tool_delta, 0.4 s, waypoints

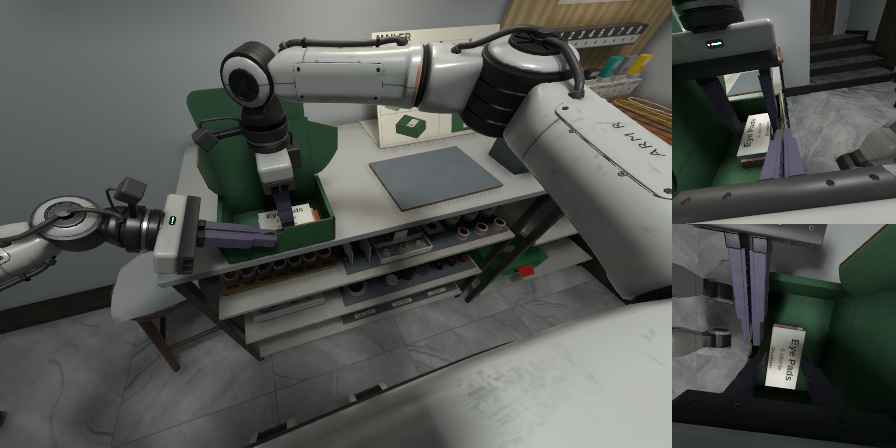R -104 360 334, 0 100 0, -29 0 96, 65. L -126 353 271, 85 45 26, 29 0 -96, 3. Base. Head -18 49. Camera 407, 0 76 65, 100 0 0

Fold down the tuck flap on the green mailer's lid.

R464485433508516533489 L500500500500500500497 B500500500
